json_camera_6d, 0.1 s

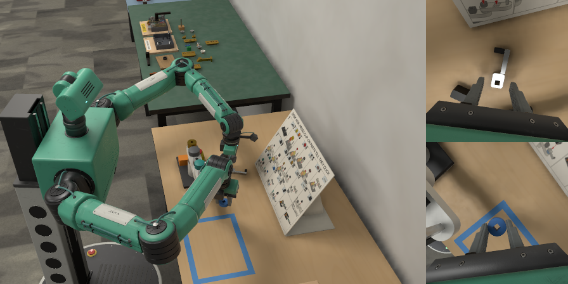R 39 212 1751, 9 62 78, 96 16 -24, 35. L 75 95 2029, 1 80 60, -20 59 -78, 50. Base. Camera 1325, -1 -80 -60
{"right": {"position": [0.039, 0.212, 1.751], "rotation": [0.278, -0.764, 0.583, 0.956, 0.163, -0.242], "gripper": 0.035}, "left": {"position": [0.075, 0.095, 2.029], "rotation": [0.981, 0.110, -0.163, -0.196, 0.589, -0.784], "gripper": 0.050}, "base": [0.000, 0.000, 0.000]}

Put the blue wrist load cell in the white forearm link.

{"right": {"position": [0.032, 0.168, 1.723], "rotation": [0.282, -0.768, 0.575, 0.955, 0.168, -0.244], "gripper": 0.000}, "left": {"position": [0.076, 0.095, 2.029], "rotation": [0.980, 0.110, -0.163, -0.196, 0.590, -0.783], "gripper": 0.050}, "base": [0.000, 0.000, 0.000]}
